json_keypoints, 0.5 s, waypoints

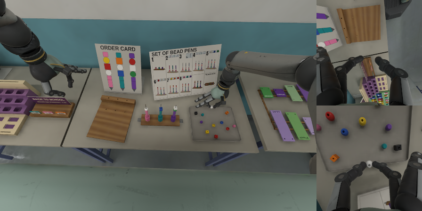R 561 -305 55, -18 7 -98, 3 100 7, 12, tips 0 -16 145, 23 97 134, 0 14 147, -23 96 135. L 447 377 334, 0 -1 -100, -95 30 0, 27, tips 0 23 144, 23 -100 131, 0 -22 146, -23 -102 129. Base. Head 2 59. Camera 125 3 763, 52 2 -86, 4 -100 0
{"right": {"points": [582.5, -313.9, 172.6, 560.7, -321.5, 53.7, 561.7, -289.2, 55.9], "thumb": [0.0, -15.7, 145.1], "index": [23.0, 96.9, 134.2], "middle": [0.0, 14.4, 146.6], "ring": [-23.0, 96.2, 134.7]}, "left": {"points": [446.7, 377.5, 453.6, 424.4, 383.6, 333.5, 469.3, 369.5, 333.7], "thumb": [0.0, 23.1, 144.3], "index": [23.0, -100.2, 131.4], "middle": [0.0, -21.7, 146.3], "ring": [-23.0, -102.4, 129.1]}, "base": [0.0, 0.0, 0.000], "head": [0.035, 1.023]}

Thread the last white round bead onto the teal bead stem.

{"right": {"points": [552.6, -217.9, 261.4, 537.6, -210.9, 142.1, 542.8, -191.8, 144.3], "thumb": [0.0, -11.3, 143.2], "index": [23.0, 96.0, 135.1], "middle": [0.0, 7.6, 144.4], "ring": [-23.0, 91.1, 138.2]}, "left": {"points": [446.2, 377.3, 453.8, 423.9, 383.5, 333.7, 469.0, 369.4, 333.9], "thumb": [0.0, 23.2, 144.3], "index": [23.0, -102.6, 129.0], "ring": [-23.0, -102.5, 129.1]}, "base": [0.0, 0.1, 0.000]}
